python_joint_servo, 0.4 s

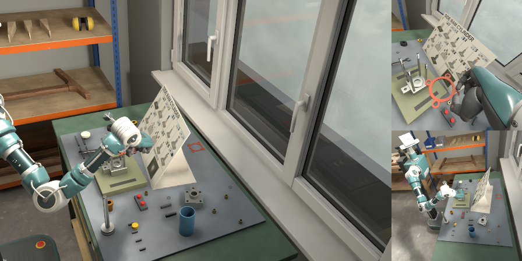R joints 31 43 5 98 72 -99 -7, 523 -293 1016, -13 25 -96, 89 46 0, 4, tips 16 32 107, 18 58 109, 7 45 63, -10 43 56, -22 42 51. Torso joints 704. Base. Camera 174 -1431 1920, 39 73 -56, 90 -43 6
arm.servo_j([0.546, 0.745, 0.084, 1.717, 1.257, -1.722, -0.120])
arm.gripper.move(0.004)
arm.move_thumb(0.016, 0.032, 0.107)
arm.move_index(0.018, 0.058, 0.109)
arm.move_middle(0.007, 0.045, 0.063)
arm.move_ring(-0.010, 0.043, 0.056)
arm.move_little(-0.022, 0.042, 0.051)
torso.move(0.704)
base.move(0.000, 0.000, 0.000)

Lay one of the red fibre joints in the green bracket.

arm.servo_j([0.651, 0.670, -0.109, 1.798, 1.315, -1.729, -0.074])
arm.gripper.move(0.000)
arm.move_thumb(0.017, 0.042, 0.102)
arm.move_index(0.020, 0.047, 0.102)
arm.move_ring(-0.010, 0.044, 0.056)
